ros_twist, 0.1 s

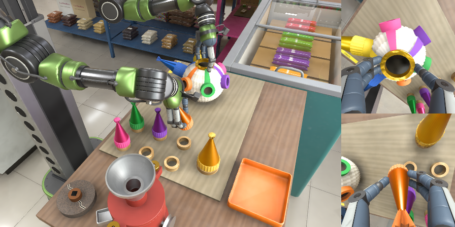R 624 -12 123, 18 22 -96, 11 -97 -20, 37, tips 0 -27 145, 12 27 146, -12 28 146. L 597 254 170, 0 1 -100, 68 -74 -1, 66, tips 0 41 146, 12 -41 147, -12 -42 147. Base. Camera 858 -540 688, -34 64 -69, 90 44 -3

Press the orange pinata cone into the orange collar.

right_twist: {linear: {x: -0.039, y: 0.069, z: 0.058}, angular: {x: 0.47, y: -0.49, z: 0.15}}
right_gripper: {position: 0.022}
right_thumb: {thumb_x: 0.000, thumb_y: 0.011, thumb_z: -0.005}
right_index: {index_x: 0.000, index_y: 0.000, index_z: 0.000}
right_middle: {middle_x: 0.000, middle_y: 0.000, middle_z: 0.000}
left_twist: {linear: {x: 0.005, y: -0.001, z: -0.005}, angular: {x: 0.01, y: -0.02, z: -1.20}}
left_gripper: {position: 0.051}
left_thumb: {thumb_x: 0.000, thumb_y: 0.000, thumb_z: 0.000}
left_index: {index_x: 0.000, index_y: 0.000, index_z: 0.000}
left_middle: {middle_x: 0.000, middle_y: 0.000, middle_z: 0.000}
cmd_vel: {linear: {x: 0.000, y: 0.000}, angular: {z: 0.00}}
